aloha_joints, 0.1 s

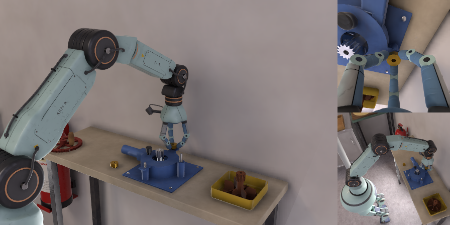R joints 7 33 78 1 63 7, 568 -69 71, -1 0 -100, 97 -24 -1, 22, tips 0 -19 146, 16 9 146, -16 10 145. Torso joints 296. Base. Camera -453 -739 606, 78 53 -32, 56 -83 0
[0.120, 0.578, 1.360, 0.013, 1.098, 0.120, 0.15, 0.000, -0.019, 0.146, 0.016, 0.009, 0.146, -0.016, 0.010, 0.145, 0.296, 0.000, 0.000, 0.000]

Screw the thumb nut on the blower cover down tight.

[0.120, 0.573, 1.368, 0.012, 1.087, 0.592, 0.05, 0.000, -0.005, 0.140, -0.003, 0.000, 0.136, -0.001, -0.001, 0.136, 0.296, 0.000, 0.000, 0.000]
